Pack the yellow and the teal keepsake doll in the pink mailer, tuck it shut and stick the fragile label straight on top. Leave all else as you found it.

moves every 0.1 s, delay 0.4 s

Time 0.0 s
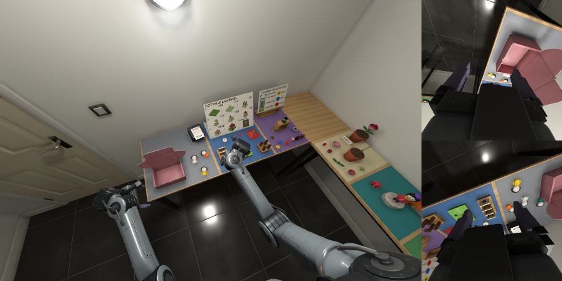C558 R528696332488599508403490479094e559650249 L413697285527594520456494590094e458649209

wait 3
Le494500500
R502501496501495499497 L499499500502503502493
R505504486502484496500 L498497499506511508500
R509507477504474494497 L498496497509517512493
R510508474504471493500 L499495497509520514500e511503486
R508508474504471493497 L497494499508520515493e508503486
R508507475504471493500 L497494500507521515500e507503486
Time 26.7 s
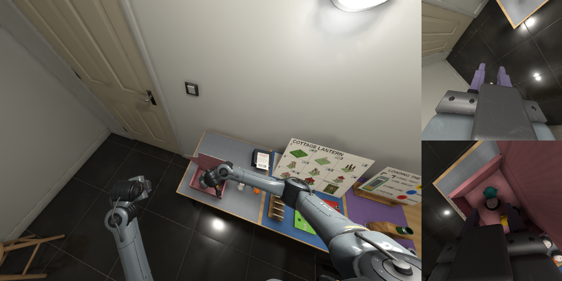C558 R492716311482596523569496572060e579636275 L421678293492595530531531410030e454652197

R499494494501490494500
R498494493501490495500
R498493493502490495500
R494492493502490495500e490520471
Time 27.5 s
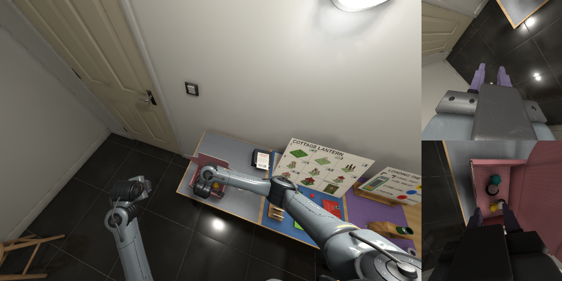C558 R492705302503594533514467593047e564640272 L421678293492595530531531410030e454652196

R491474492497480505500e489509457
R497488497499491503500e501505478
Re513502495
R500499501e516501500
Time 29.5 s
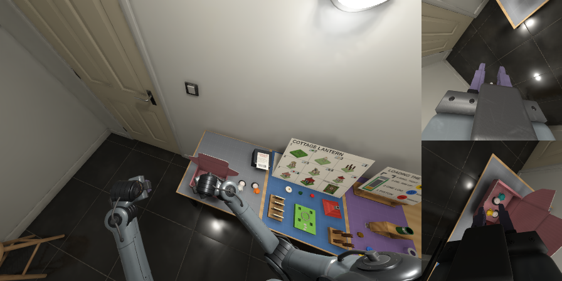C558 R486686294480596519462475589031e561653227 L421678293492595530531531410030e454652197

R499494500492500499500
R500498500e497500502
Re509501508
hold
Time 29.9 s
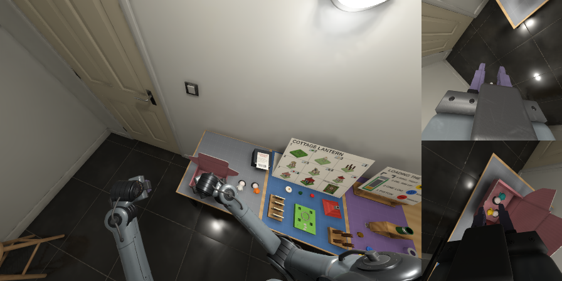C558 R486684294481597516463478590031e561653226 L422678293492595530531531410030e454652197

R500499501498501498500e501500508
R504499502491505494500e488498514
R505498502487506493500e481496514
R502497501492503496500e487497508
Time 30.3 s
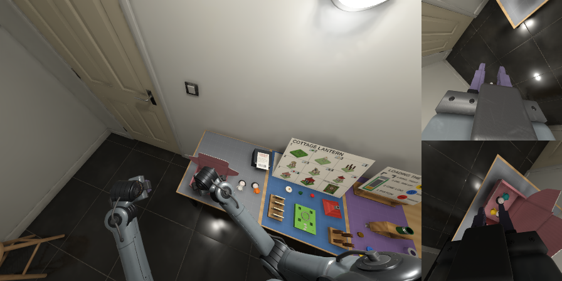C558 R486683294482598509463485591031e557653226 L421678293492595530531531410030e454652197

hold
R501501499
hold
B500501498
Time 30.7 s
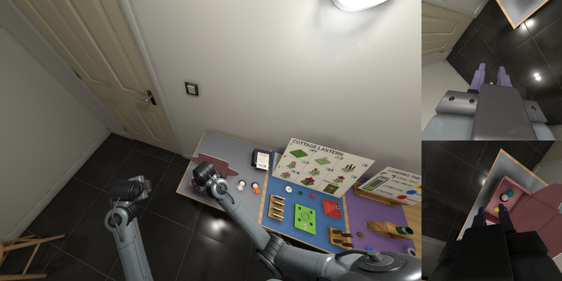C558 R487682294489599497468499595031e552652231 L421678293492595530531531410030e454652196

B501505491
B503511479
B505517466
B507522455
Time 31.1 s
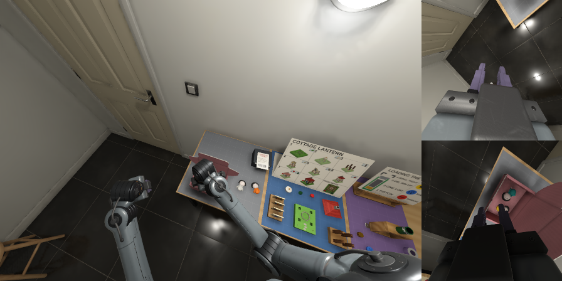C558 R487682294490599497468500595031e551652231 L421678293492595530531531410030e454652197

B509527446
B510531438
B511534432
B512536428
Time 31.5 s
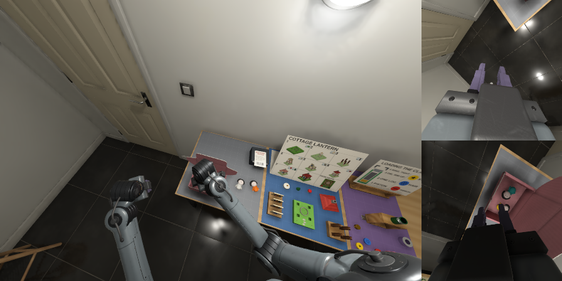C558 R487682294490599497468500595031e551652230 L421678293492595530531531410030e453652198

B512537425
B512537425
B512536428
B511534432
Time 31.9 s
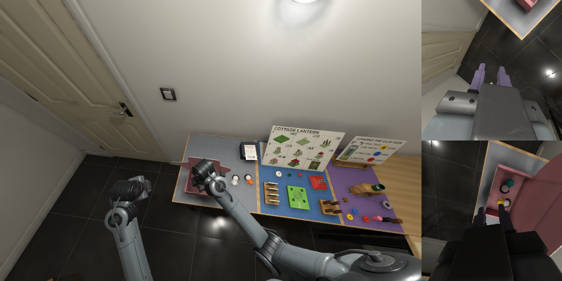C558 R487682294490599497468500595031e550652230 L421678293492595530531531410030e452652198

B510531438
B509527446
B507522456
B505516466
